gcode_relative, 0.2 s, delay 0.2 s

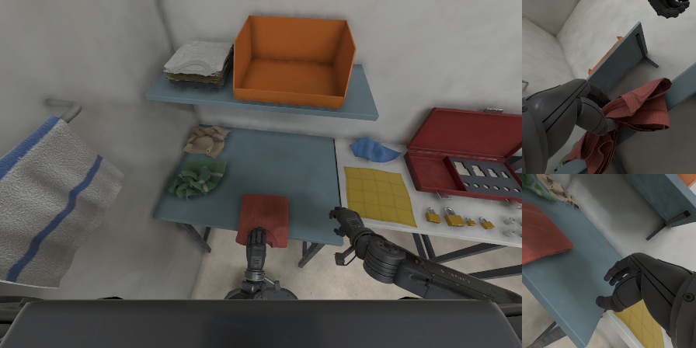R 348 -237 884, 26 3 -96, 96 11 26, 30, tips 12 18 105, 18 60 105, 3 60 105, -11 61 103, -24 63 92. L 344 -6 796, 94 -8 -34, -34 4 -94, 16, tips 13 -28 103, 17 -54 104, 3 -58 104, -10 -55 103, -23 -56 92. Base. Head 0 54. Camera 124 -2 1472, 58 0 -81, 0 -100 0

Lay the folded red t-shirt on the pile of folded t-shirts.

T2 G91 G1 X0.0 Y0.0 Z0.0 A0.0 B0.0 C0.0 S19.5
T2 M100 (thumb) 0.5 0.9 0.6
T2 M100 (middle) 0.0 1.1 0.6
T2 M100 (ring) 0.0 1.0 0.0
T2 M100 (little) -0.1 1.9 0.0
